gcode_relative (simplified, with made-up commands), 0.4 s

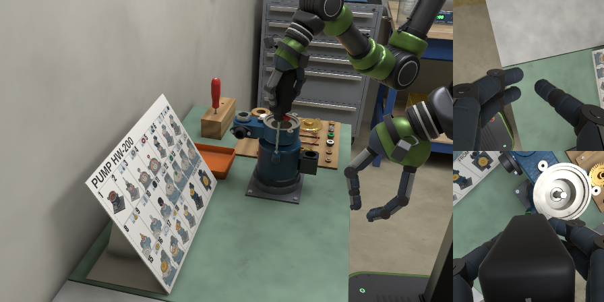R 525 48 292, 11 -10 -99, -66 -75 0, 36, tips 0 -26 145, 12 27 146, -12 27 146. L 399 458 293, 34 25 -91, 87 -45 20, 13, tips 0 15 145, 12 -14 147, -12 -15 147. Base. Camera 590 1042 740, 5 -85 -52, -100 -7 2

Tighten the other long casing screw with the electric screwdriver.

T1 G91 G1 X-0.4 Y0.0 Z-8.1 A0.0 B0.0 C0.0 S20.9
T2 G91 G1 X-0.4 Y-0.2 Z0.2 A0.0 B0.0 C0.0 S12.4
